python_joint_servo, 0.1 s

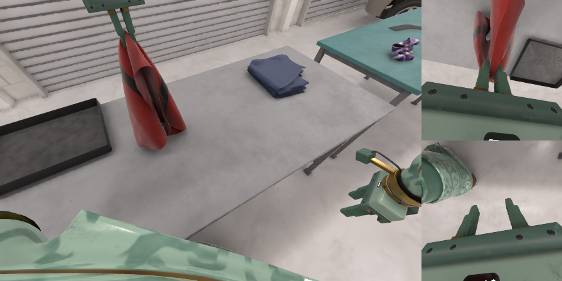R joints 47 76 -56 132 103 -97 24, 337 -311 931, 4 8 -100, 86 -51 -1, 50. L joints 112 51 -82 91 147 -141 -42, 509 323 1193, 10 10 -99, -69 73 0, 10. Torso joints 351. Base. Head 14 54. Camera 132 18 1377, 57 14 -81, 25 -97 0
right.servo_j([0.812, 1.335, -0.980, 2.309, 1.794, -1.700, 0.411])
right.gripper.move(0.050)
left.servo_j([1.957, 0.882, -1.428, 1.582, 2.564, -2.456, -0.734])
left.gripper.move(0.010)
torso.move(0.351)
base.move(0.000, 0.000, 0.000)
head.move(0.248, 0.948)

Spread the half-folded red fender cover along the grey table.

right.servo_j([0.812, 1.335, -0.980, 2.309, 1.794, -1.699, 0.410])
left.servo_j([1.958, 0.882, -1.428, 1.582, 2.565, -2.457, -0.734])
left.gripper.move(0.005)
